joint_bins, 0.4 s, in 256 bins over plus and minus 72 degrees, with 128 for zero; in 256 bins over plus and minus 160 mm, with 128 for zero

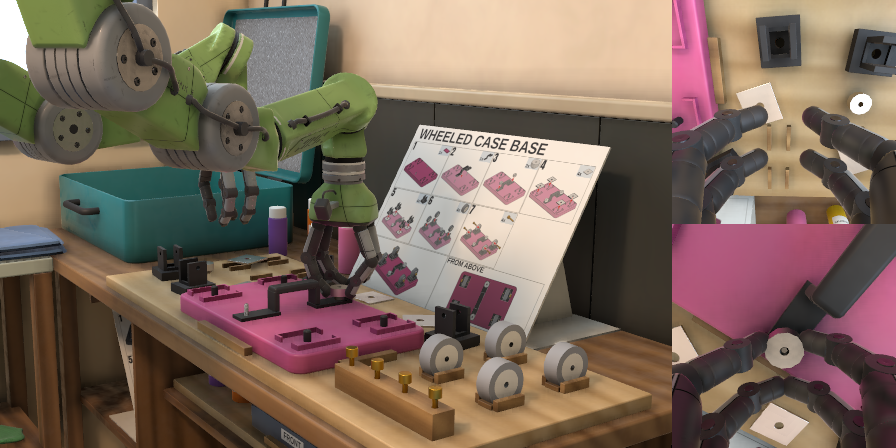R joints -27 21 30 46 139 121 38, 547 38 65, 0 0 -100, -62 79 0, 19, tips 18 -17 146, 18 18 146, -18 5 142, -18 -6 142. L joints 13 -7 54 68 116 153 13, 491 290 135, 0 0 -100, 0 100 0, 24, tips 19 20 146, 18 -20 147, -18 -20 147, -18 21 147. Torso joints 761. Base. Camera -167 -1060 404, 53 83 -19, 84 -54 0

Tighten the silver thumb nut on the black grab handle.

128 128 128 128 128 128 128 66 128 116 130 128 142 131 128 144 132 128 113 132 128 128 128 128 128 128 128 50 128 128 128 128 128 128 128 128 128 128 128 128 128 128 128 128
